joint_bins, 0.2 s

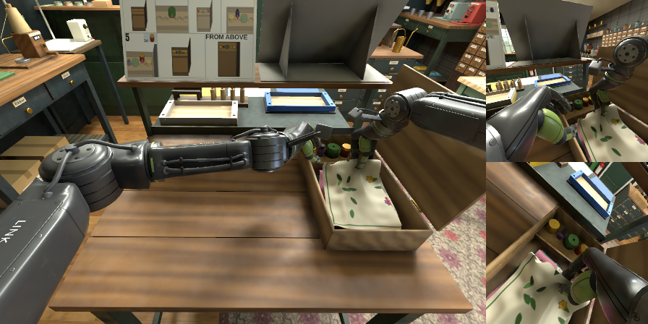R joints 104 42 -119 62 103 -55 16, 624 -336 104, -23 -1 -97, 97 4 -23, 0, tips 15 31 123, 21 46 124, 8 46 125, -13 47 122, -28 49 109. L joints 87 8 -91 87 28 -44 108, 567 -182 190, 19 -66 -73, -94 9 -33, 31, tips 15 -24 124, 21 -69 125, 4 -70 125, -12 -70 121, -27 -72 109. Torso joints 358. Base. Head 0 40. Camera 109 9 540, 76 0 -65, 0 -100 1

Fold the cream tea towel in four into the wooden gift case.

124 123 130 119 132 125 123 0 128 128 128 128 128 128 128 128 128 128 128 128 128 128 128 131 139 130 148 133 117 128 81 128 128 128 128 128 128 128 128 128 128 128 128 128 128 128 128 128 128 128 128 128
